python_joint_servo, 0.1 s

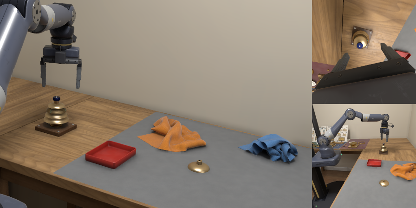R joints -5 58 36 0 86 168, 683 56 963, 0 0 -100, 30 -95 0, 99. Torso joints 463. Base. Camera -688 -541 1403, 93 19 -31, 22 -97 8
arm.servo_j([-0.090, 1.007, 0.627, 0.000, 1.509, 2.924])
arm.gripper.move(0.099)
torso.move(0.463)
base.move(0.000, 0.000, 0.000)

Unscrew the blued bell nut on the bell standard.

arm.servo_j([-0.108, 1.025, 0.657, 0.000, 1.462, 2.924])
arm.gripper.move(0.059)
